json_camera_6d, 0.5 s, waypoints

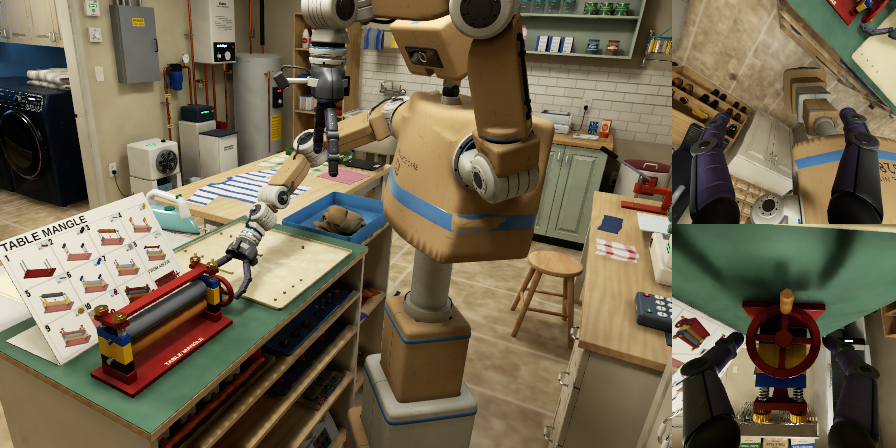R -305 171 1282, -40 81 -42, 88 21 -42, 94, tips 0 -56 146, 0 55 147. L -19 -116 825, -4 92 38, -20 -38 90, 126, tips 0 75 146, 0 -74 147. Base. Camera 725, 4 -93 -38
{"right": {"position": [-0.305, 0.171, 1.282], "rotation": [0.254, 0.540, 0.803, 0.882, 0.211, -0.421], "gripper": 0.094, "thumb": [0.000, -0.056, 0.146], "index": [0.000, 0.055, 0.147]}, "left": {"position": [-0.019, -0.116, 0.825], "rotation": [-0.978, 0.040, -0.203, -0.203, -0.378, 0.903], "gripper": 0.126, "thumb": [0.000, 0.075, 0.146], "index": [0.000, -0.074, 0.147]}, "base": [0.000, 0.000, 0.000]}

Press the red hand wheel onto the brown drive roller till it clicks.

{"right": {"position": [-0.298, 0.166, 1.296], "rotation": [0.254, 0.540, 0.803, 0.882, 0.211, -0.421], "gripper": 0.095, "thumb": [0.000, -0.056, 0.146], "index": [0.000, 0.056, 0.147]}, "left": {"position": [-0.019, -0.116, 0.826], "rotation": [-0.978, 0.040, -0.203, -0.203, -0.378, 0.903], "gripper": 0.126, "thumb": [0.000, 0.075, 0.146], "index": [0.000, -0.074, 0.147]}, "base": [0.000, 0.000, 0.000]}
